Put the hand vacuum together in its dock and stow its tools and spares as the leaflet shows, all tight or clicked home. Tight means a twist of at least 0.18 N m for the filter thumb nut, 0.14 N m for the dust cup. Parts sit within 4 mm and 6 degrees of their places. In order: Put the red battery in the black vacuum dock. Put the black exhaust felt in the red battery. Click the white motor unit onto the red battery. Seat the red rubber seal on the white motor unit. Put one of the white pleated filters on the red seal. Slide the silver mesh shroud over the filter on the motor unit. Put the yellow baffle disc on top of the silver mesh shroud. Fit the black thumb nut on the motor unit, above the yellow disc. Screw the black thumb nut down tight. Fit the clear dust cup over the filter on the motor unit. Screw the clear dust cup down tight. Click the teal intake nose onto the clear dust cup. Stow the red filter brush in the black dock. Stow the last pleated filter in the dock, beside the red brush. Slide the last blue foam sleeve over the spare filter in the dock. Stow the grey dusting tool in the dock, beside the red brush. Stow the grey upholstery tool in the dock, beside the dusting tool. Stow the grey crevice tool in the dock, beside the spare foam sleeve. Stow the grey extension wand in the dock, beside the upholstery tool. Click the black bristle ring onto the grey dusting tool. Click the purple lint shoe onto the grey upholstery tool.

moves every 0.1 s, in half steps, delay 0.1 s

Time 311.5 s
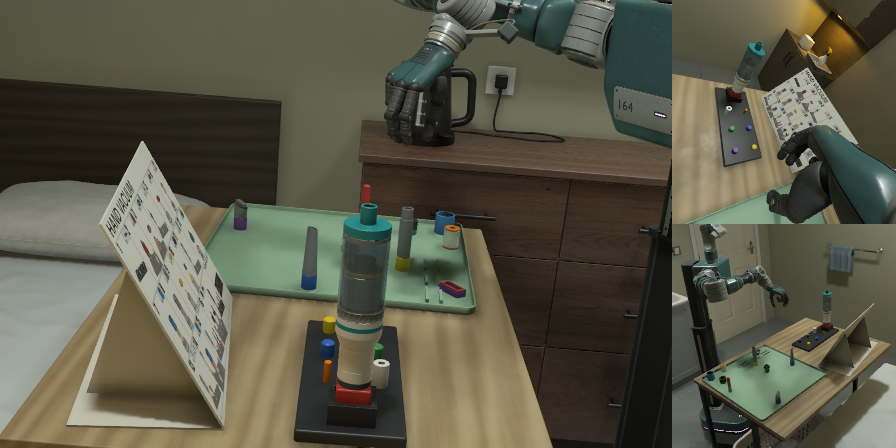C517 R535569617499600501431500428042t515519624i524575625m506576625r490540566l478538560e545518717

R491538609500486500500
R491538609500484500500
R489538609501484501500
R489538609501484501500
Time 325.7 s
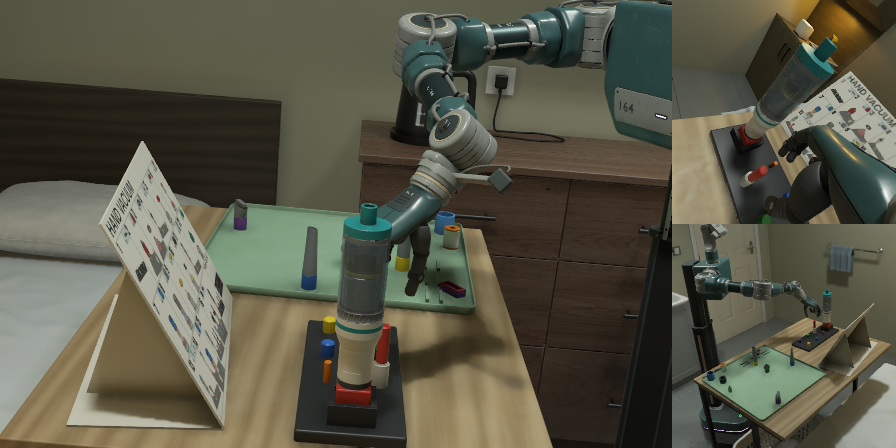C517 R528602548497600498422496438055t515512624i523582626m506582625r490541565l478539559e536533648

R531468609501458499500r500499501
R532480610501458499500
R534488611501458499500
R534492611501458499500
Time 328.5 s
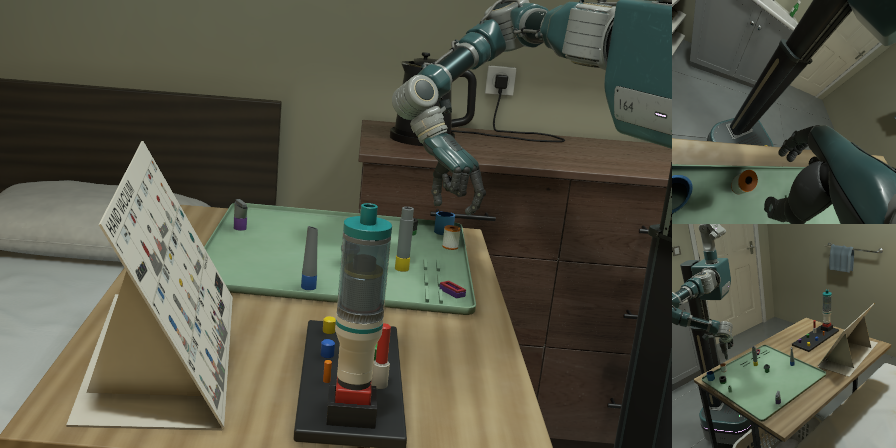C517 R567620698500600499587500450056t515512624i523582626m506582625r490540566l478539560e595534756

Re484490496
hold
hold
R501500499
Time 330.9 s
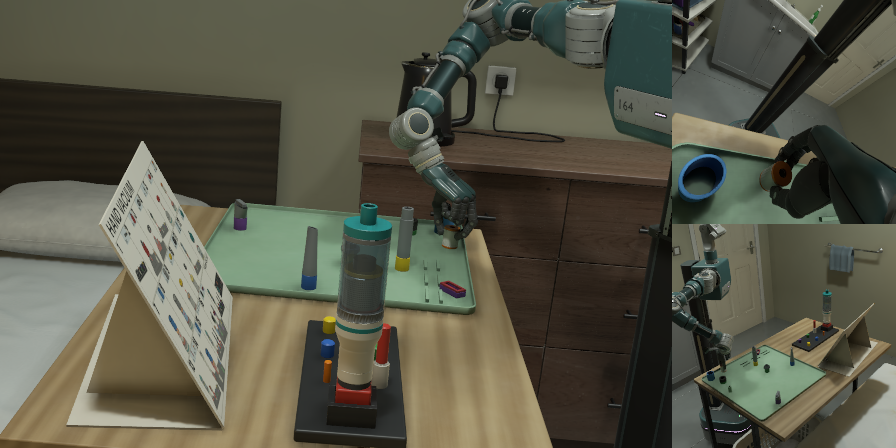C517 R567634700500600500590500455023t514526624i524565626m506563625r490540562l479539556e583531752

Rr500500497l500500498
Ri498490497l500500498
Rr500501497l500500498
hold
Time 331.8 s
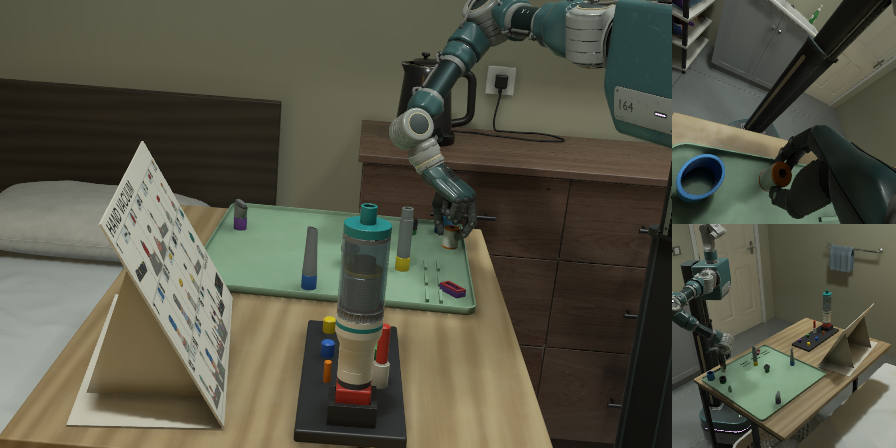C517 R567634700500600500589500455023t514526624i524564626m506562625r490542556l478541551e583532752

hold
R503468494500510500500
R503434486500518500500
R500408472500528500500
R495402453500530500500t503514497i499490497m499496498r500501499
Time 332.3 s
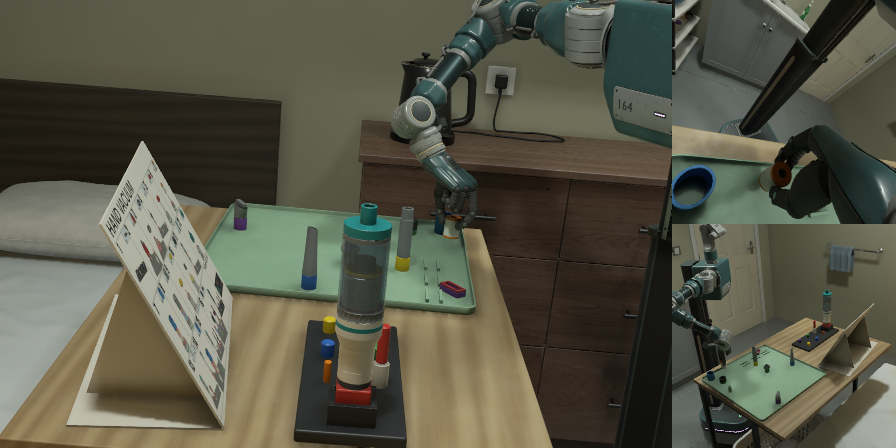C517 R567626698500600500586500449023t514526624i524564626m506562625r490542556l478541551e588530754

R485406432500534500500t503516496i498489497m499495498e527502510
R478416417500534500500t503518496i498488497e500510500
R469432403500534500500i498488496
R468446396500532500500i498487496
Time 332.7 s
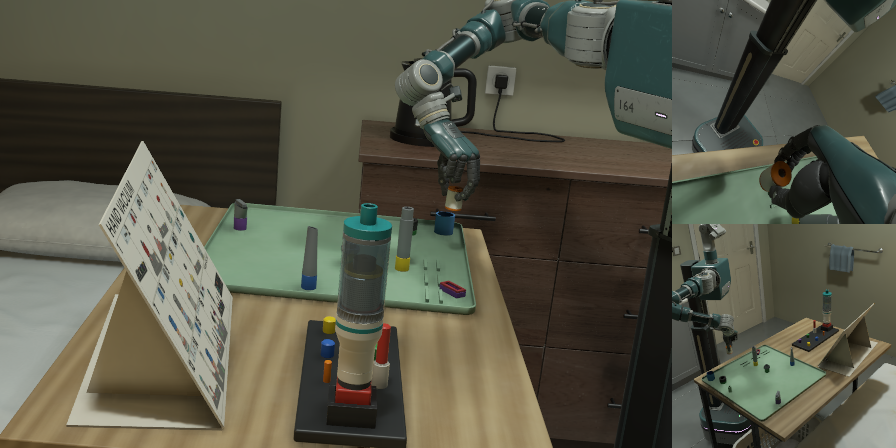C517 R564608685500600500572500430022t515526624i524565626m506562625r490543556l478541551e594530756

R465458390499532501500
R465468387499534501500
R463476386497534500500
R462482384497534500500
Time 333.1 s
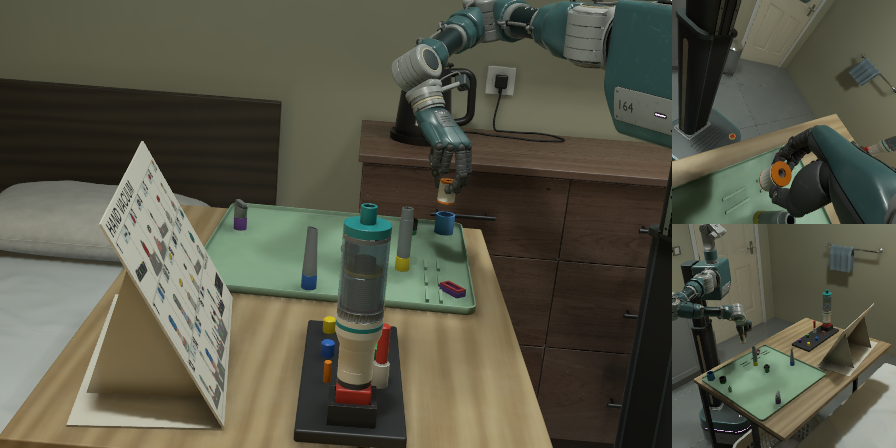C517 R557600664500600501554500416022t514526624i524564626m506561625r490543556l478541551e581531751

R459488385499532501500
R459494385499532501500
R460498386499534501500e416496432
R460502386499534501500e420492425
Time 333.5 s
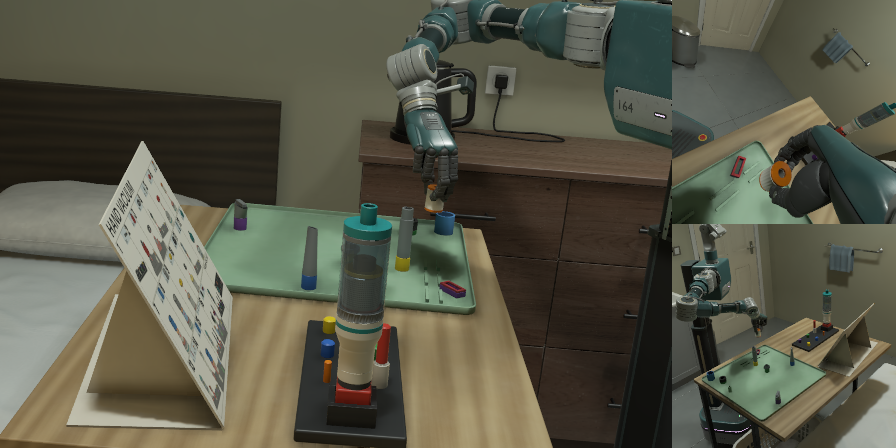C517 R549598641501600500535500406022t514526624i524564626m506561625r490543556l478541551e563532740

R460502386499534501500e425492419
R460508386499534501500e430496412
R460510386499534501500
R459512387500532503500
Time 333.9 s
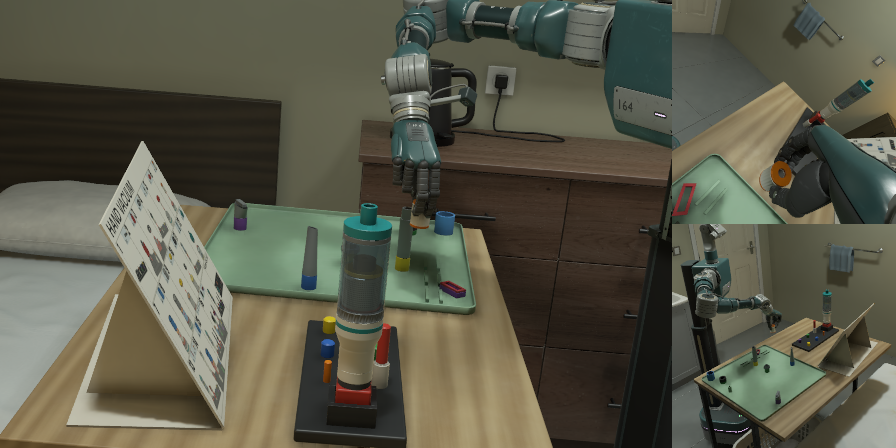C517 R541599619501600500512500401022t514526624i524564626m506561625r490543556l478541551e547531723

R459514387500532503500
R458518389500534503500
R458520389499534501500
R458522389497534503500e472516391
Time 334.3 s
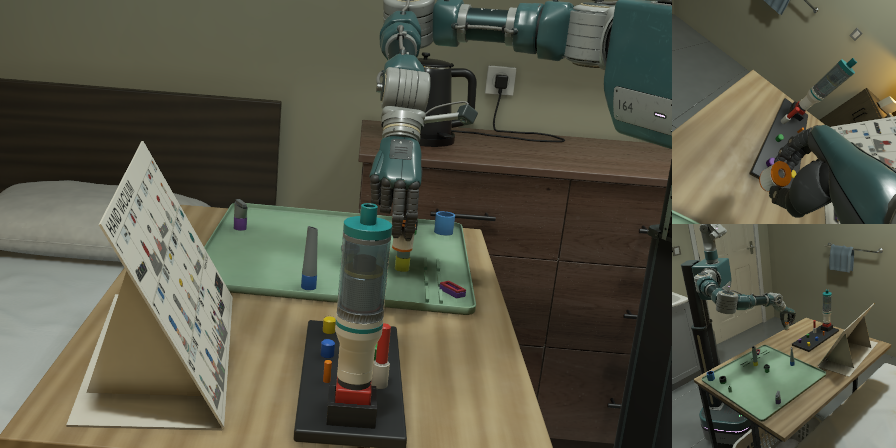C517 R531603594501600501486501401022t514526624i524564626m506561625r490543556l478541551e535532697

R456522390499532504500
R456526390500532503500
R455528392500534503500
R456530393500534503500
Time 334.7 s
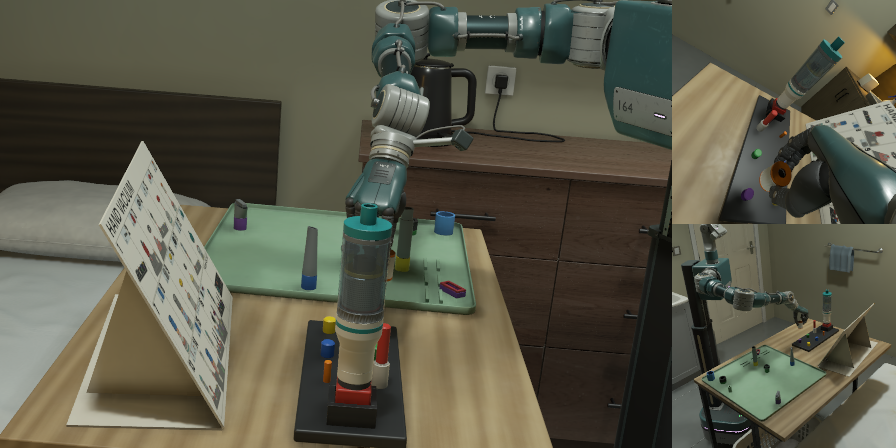C517 R524607574501600500468501405022t514526624i524564626m506561625r490543556l478541551e532535680

R455532394500534503500e513530384
R455536394500534503500e523532380
R455540400500534503500t504517495i498486495e533532381
R456542410500530503500e540538382
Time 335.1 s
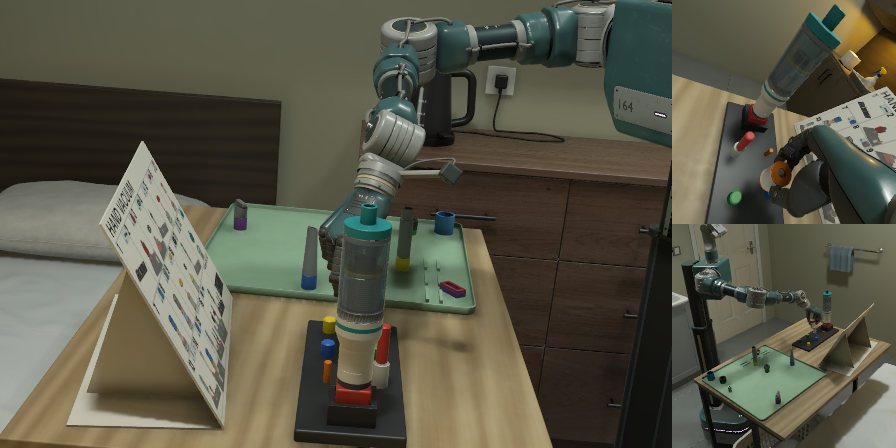C517 R514614551501600500444501417022t514526624i524564626m506561625r490543556l478541551e536543651

R461538431500524503500
R470534454500518503500m501497499
R481520479500512503500
hold
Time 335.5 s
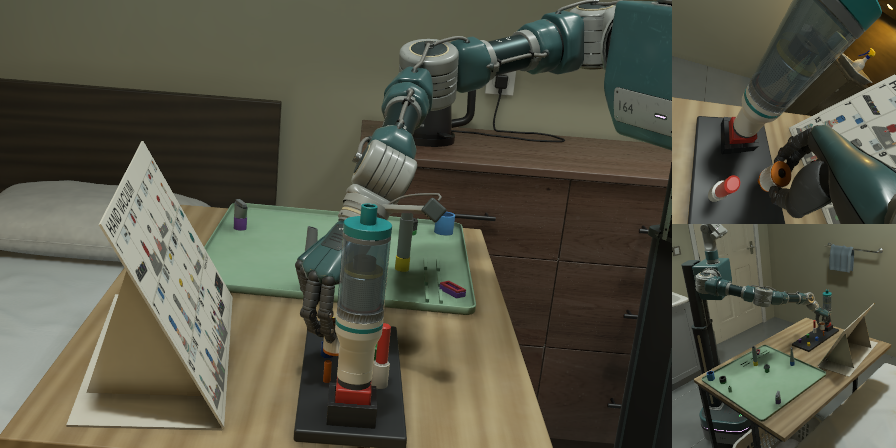C517 R508620540501600500434501425022t515526624i525564626m506561625r490543556l478541551e543548636

hold
hold
hold
hold
hold
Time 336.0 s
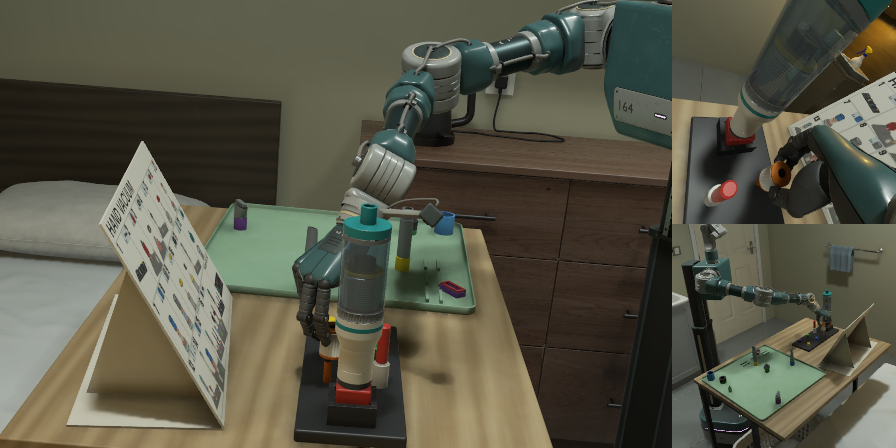C517 R507621540500600500433500425022t515526624i525564626m507561625r490543556l478541551e543548636

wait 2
R503504503499500501500
R503510503496500501500
R503512503
R500508500
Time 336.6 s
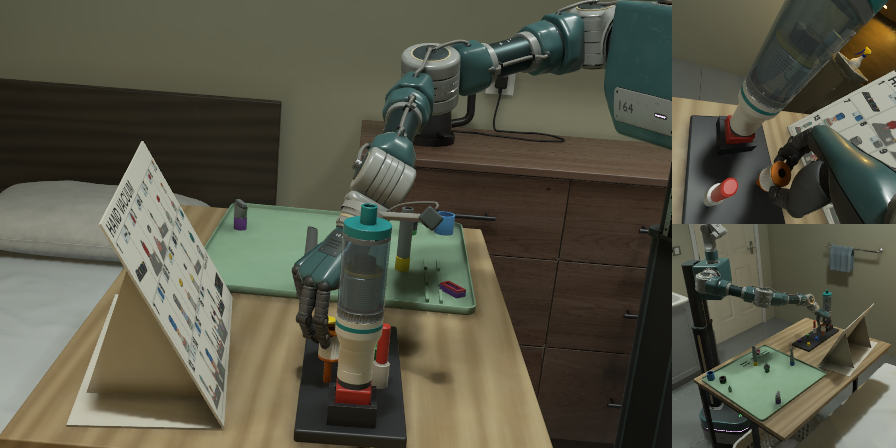C517 R507622540500600498433498425022t515526624i525564626m507561625r490543556l478541551e543549637

R499506499
R501506499
R503504500
R501502501
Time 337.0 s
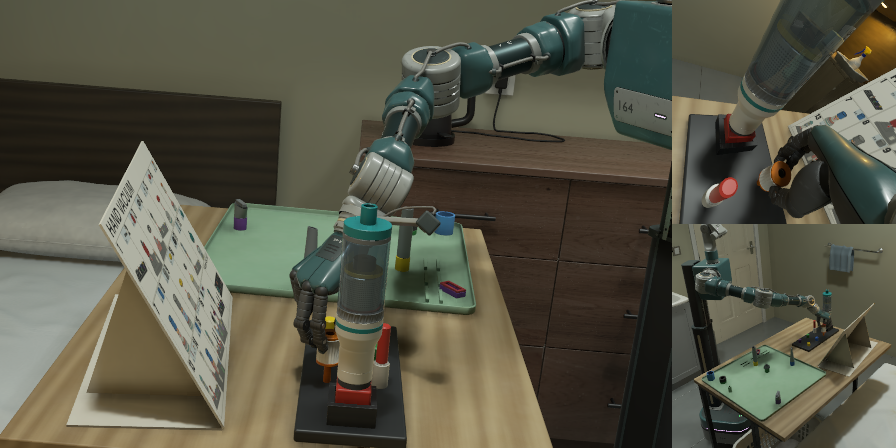C517 R506624540500600498433498425022t515526624i525564626m507561625r490543556l478541551e543550637

R503502500
R506502500
hold
hold
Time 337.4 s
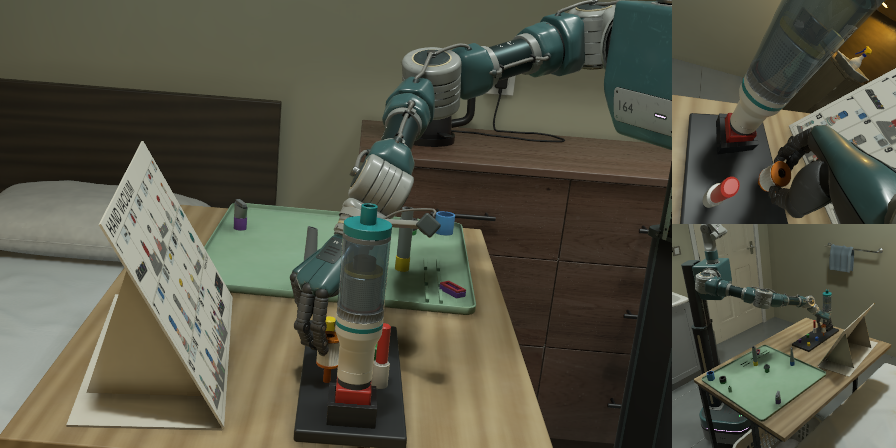C517 R507624540500600498433498425022t515526624i525564626m507561625r490543556l478541551e543551637

hold
R503514500
R503528500
R504530501
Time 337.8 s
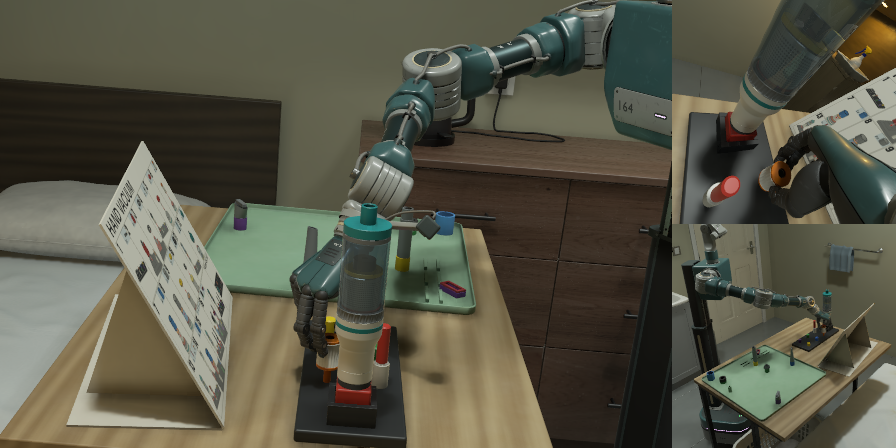C517 R506626540500600498433498425022t515526624i525564626m507561625r490543556l478541551e543551636

R504520501
R504512501
R503510500
hold
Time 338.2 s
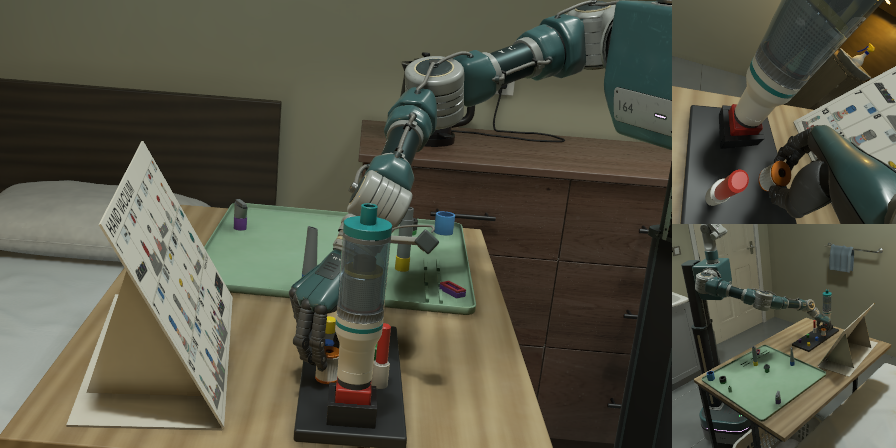C517 R506630540500600498433498425022t515526624i525564626m507561625r490543556l478541551e545554635

hold
hold
R504498501t502509498i498493498m500499500
R504496501t499500500i500499500m500499500
Rt500499500i500501500m500501500
